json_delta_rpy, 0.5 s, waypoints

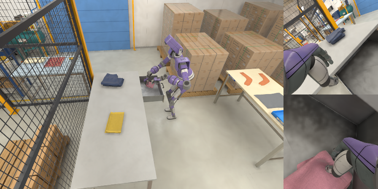R 461 -170 655, -34 6 -94, 92 -17 -34, 8, tips 17 37 123, 21 61 125, 4 59 124, -13 57 122. L 415 219 972, 24 -9 -97, -91 33 -26, 42, tips 15 -18 124, 21 -76 126, 4 -76 126, -13 -76 122. Base. Camera 765 1831 2262, -8 -73 -68, -100 10 1

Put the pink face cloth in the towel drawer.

{"right": {"position": {"x": -9.4, "y": 2.4, "z": 15.4}, "rotation": {"roll": -0.5, "pitch": -1.4, "yaw": 0.5}, "grip": 0.00, "thumb": {"thumb_x": 0.1, "thumb_y": 15.0, "thumb_z": -5.0}, "index": {"index_x": 0.0, "index_y": -11.0, "index_z": -3.0}, "middle": {"middle_x": 0.1, "middle_y": -4.8, "middle_z": -2.0}, "ring": {"ring_x": 0.1, "ring_y": -1.5, "ring_z": -0.2}}, "left": {"position": {"x": 0.1, "y": -0.1, "z": 0.0}, "thumb": {"thumb_x": 0.1, "thumb_y": 0.2, "thumb_z": 0.0}, "index": {"index_x": 0.0, "index_y": -0.1, "index_z": 0.0}, "middle": {"middle_x": 0.0, "middle_y": -0.1, "middle_z": 0.0}, "ring": {"ring_x": 0.0, "ring_y": 0.6, "ring_z": 0.0}}}
